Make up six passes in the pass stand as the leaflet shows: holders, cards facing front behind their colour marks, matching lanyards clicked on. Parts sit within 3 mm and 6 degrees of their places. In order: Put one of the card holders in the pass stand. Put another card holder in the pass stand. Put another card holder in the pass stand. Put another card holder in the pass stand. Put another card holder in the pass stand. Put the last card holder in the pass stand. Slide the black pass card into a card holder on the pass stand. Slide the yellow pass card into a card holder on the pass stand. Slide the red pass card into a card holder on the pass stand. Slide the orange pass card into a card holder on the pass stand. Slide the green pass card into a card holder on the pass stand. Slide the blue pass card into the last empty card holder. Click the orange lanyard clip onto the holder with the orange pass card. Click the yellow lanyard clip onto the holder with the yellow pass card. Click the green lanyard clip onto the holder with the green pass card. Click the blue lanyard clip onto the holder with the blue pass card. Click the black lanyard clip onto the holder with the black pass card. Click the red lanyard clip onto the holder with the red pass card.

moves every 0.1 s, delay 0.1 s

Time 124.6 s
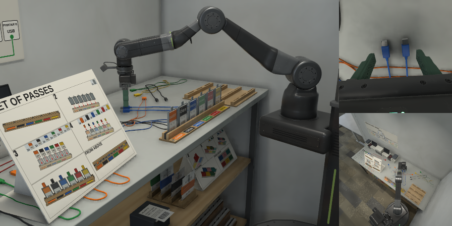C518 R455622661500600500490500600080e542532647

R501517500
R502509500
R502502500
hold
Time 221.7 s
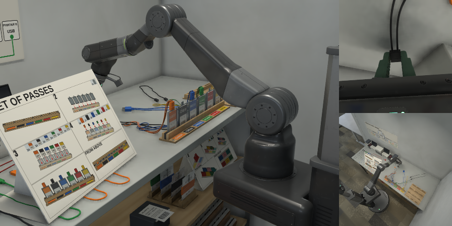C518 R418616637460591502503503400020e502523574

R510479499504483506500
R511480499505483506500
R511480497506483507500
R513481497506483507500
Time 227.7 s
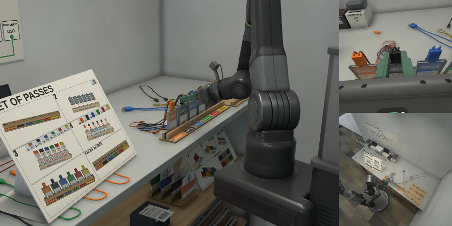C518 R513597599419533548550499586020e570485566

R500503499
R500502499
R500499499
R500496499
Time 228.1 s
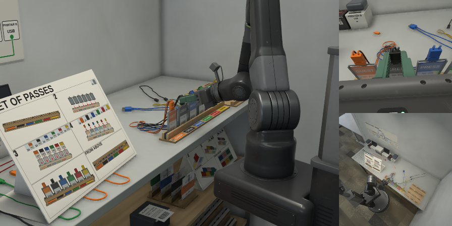C518 R513597599418532548550499586020e570485565

hold
hold
hold
R502501498501500501500
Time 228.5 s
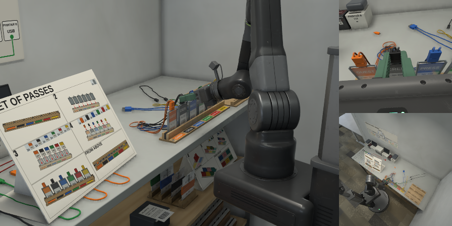C518 R513597599418533548550499586020e570484563

R503503498501500502500
R503503499501500502500
R501502498
hold
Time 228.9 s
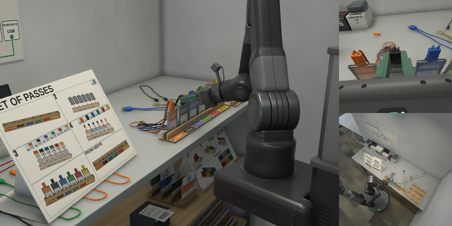C518 R514597599418529548550499586020e570487569

R500501498499500499500
hold
hold
R501501499499500499515
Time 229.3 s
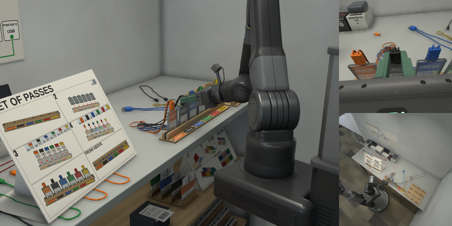C518 R514597599418529548550499586020e570486569

R501501499499500499514
hold
hold
hold
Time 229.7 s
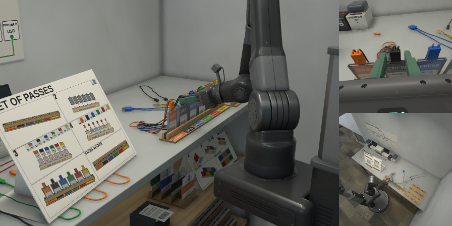C518 R514598599418530548551500586034e571486569

R499499499
hold
hold
R500500499
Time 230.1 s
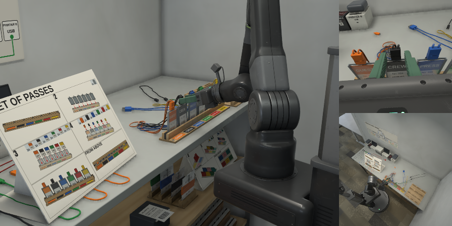C518 R514598599418530548550500586034e570486568

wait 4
R499501499
hold
R499500499
hold
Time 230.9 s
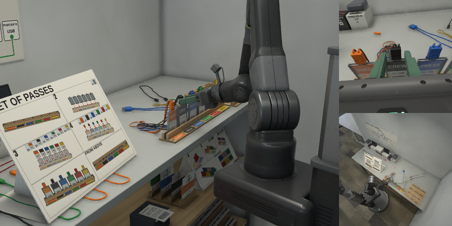C518 R513598599418530548550500586034e570486569

hold
R499500500499500498500
R498500501498500497500
R498500501498500496500
R499500501498501496500
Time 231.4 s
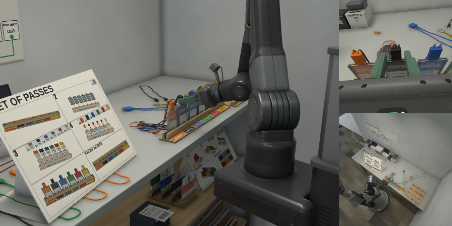C518 R513598599419534547550500586034e569484564

R499500501498501496500
R498500501498500496500
hold
hold
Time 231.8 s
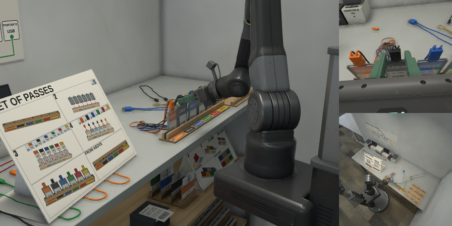C518 R512598600421539547551499586034e569482559

hold
R500500500500500500466
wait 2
R500499499
hold
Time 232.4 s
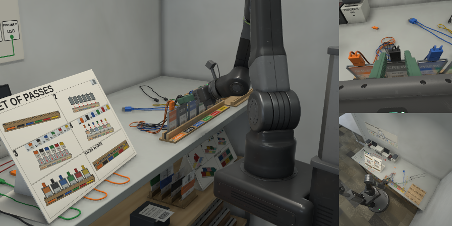C518 R512598600421540547551499586022e569482559

hold
hold
hold
R502501497501500503500
R505501496503500506500
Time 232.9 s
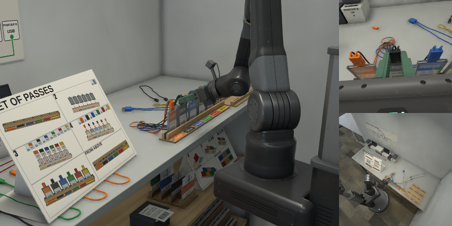C518 R513598600421538547551499586020e569483561

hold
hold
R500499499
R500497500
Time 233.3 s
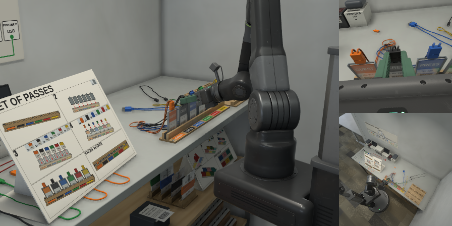C518 R514598599419534548551500586020e570484565

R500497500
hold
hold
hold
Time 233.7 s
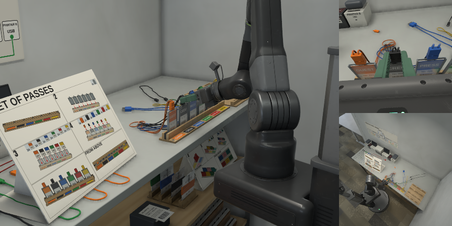C518 R514598599419534548551500586021e570484563

R500499499
hold
hold
hold
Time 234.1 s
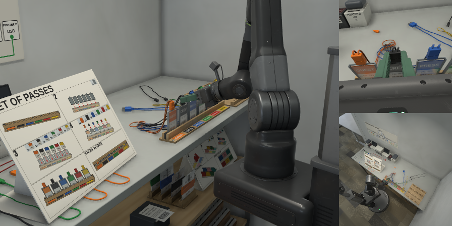C518 R514597599419534548551500586020e570484563

R500501500501500501500
R501501500501500502500
R501501500
hold
hold
